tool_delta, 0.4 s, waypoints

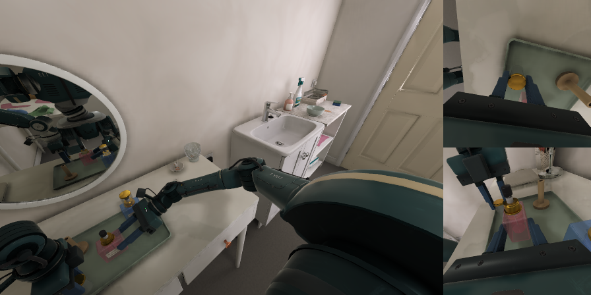R -320 505 244, -70 30 -64, -68 0 74, 44. L -370 505 134, 0 100 0, -67 0 74, 34. Base. Camera 550, 0 55 84, 100 0 0

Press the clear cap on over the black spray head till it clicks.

R500500500500500500490 L499501477500500500466 B500500500
